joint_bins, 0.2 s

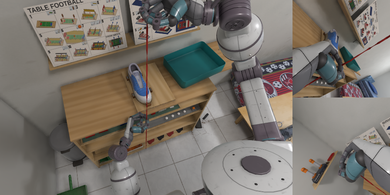R joints 127 23 -33 107 79 -68 106, 602 109 1514, -18 97 -17, 98 18 0, 0, tips 24 50 133, 29 64 135, 9 56 78. L joints 31 14 5 125 80 -56 39, 610 84 865, 0 -100 -4, -100 0 0, 0, tips 25 -48 133, 29 -64 135, 9 -56 78. Torso joints 315. Base. Camera 176 271 1826, 51 -20 -84, -37 -93 0

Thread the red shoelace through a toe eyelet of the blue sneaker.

128 128 128 128 128 128 128 1 128 128 128 128 128 128 128 128 128 128 128 128 128 128 128 128 0 128 128 128 128 128 128 128 128 128 128 128 128 128
